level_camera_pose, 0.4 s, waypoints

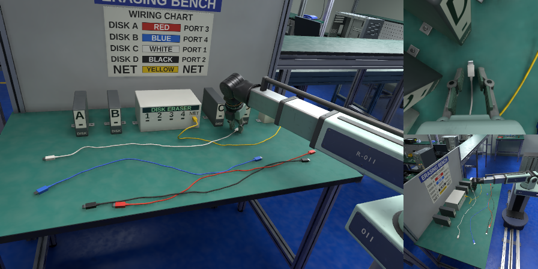R 200 544 1020, 25 91 34, 81 0 -59, 30. Base. Camera 1364, 5 50 86, 100 -10 0
R550636505525591534581500441030 B500500500

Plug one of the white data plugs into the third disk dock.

R550636505525591534581500441000
